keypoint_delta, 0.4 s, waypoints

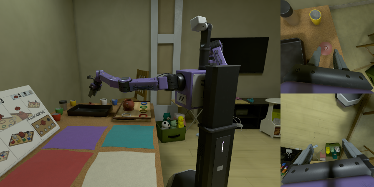R 739 151 1654, 0 100 0, -94 0 -35, 94. L -422 312 1333, -46 86 23, 45 0 89, 40. Base. Camera 410, 0 22 98, 100 1 0

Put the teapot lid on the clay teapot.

R500500500 L492514502498501497502501505 B500500500
